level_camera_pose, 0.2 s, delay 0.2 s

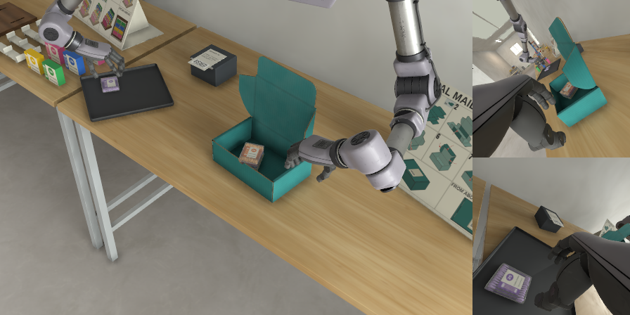R -414 1008 1530, 17 98 2, 97 -17 15, 65, tips 15 7 124, 24 87 125, 5 87 125, -14 87 122, -36 87 110. L 181 928 989, -18 97 19, 67 26 -70, 52, tips 15 -13 124, 23 -80 126, 5 -80 125, -14 -81 122, -35 -81 109. Base. Camera 1915, 0 67 74, 100 0 0
R397752632517598502597483515065t500500500i500500500m500500500r500500500l500500500 L545732497482597519567526430052t500500500i500500500m500500500r500500500l500500500 B500500500

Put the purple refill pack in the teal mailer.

R394752640517598505593482531066i500499500m500499500l500499500 Li500499500l500501500
